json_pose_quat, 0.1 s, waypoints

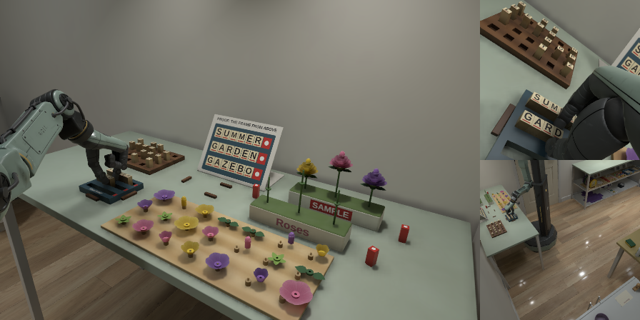R 187 349 42, 1 3 -100, 77 63 2, 4, tips 20 40 148, 22 72 150, 9 54 76, -13 52 68. Camera 351 -544 445, 22 90 -38, 97 -23 3
{"arm": {"position": [0.187, 0.349, 0.042], "rotation": [0.004, -0.428, -0.904, -0.014], "gripper": 0.004, "thumb": [0.020, 0.040, 0.148], "index": [0.022, 0.072, 0.150], "middle": [0.009, 0.054, 0.076], "ring": [-0.013, 0.052, 0.068]}}

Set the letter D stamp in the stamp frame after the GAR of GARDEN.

{"arm": {"position": [0.186, 0.348, 0.046], "rotation": [0.003, -0.425, -0.905, -0.010], "gripper": 0.006, "thumb": [0.020, 0.038, 0.148], "index": [0.022, 0.074, 0.150]}}
